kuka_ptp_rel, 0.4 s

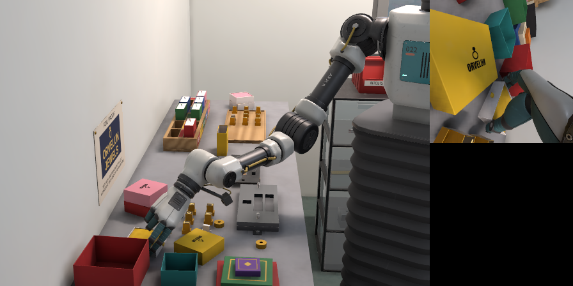R joints 33 16 55 7 -39 -42, 635 -439 26, 23 -53 -81, 92 40 0, 81, tips 15 -2 125, 24 95 126, 6 95 126, -9 40 59, -21 41 54. Torso joints 387. Base. Camera 1579 419 738, -77 -55 -34, -58 81 0

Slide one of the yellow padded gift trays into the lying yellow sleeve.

PTP_REL {A1 -1.99, A2 1.50, A3 10.82, A4 -2.00, A5 -9.70, A6 9.58}
GRIP(66.7)
SET_ring({ring_x -0.4, ring_y 0.8, ring_z -1.0})
SET_little({little_x -0.2, little_y 0.6, little_z -1.5})
